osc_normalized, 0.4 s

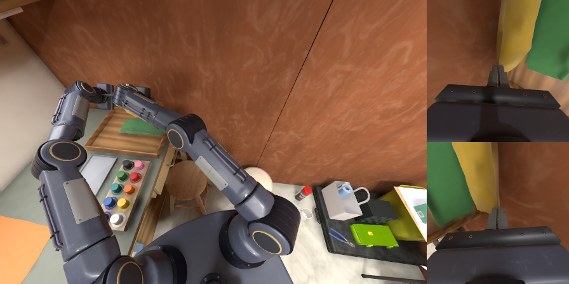R 752 44 158, 65 -33 -69, 61 -31 73, 2. L 835 201 160, 65 -33 -68, -60 32 -73, 2. Base. Camera 44 -24 674, 57 -21 -80, -34 -94 0

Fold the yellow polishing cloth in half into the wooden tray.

[0.089, -0.048, -0.088, -0.060, -0.133, -0.001, 1.00, 0.086, -0.044, -0.092, -0.074, -0.128, -0.001, 0.99, 0.000, 0.000, 0.000]
